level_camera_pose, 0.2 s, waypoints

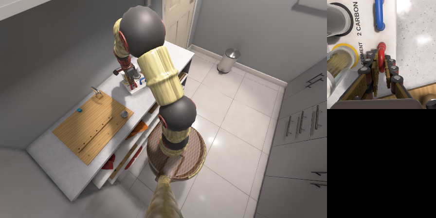R -236 699 574, -2 100 3, 61 3 -79, 10. Base. Camera 795, 0 89 45, 100 0 0
R441675393498600503561503421010 B500500500

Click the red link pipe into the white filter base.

R441676393498600503560504420000
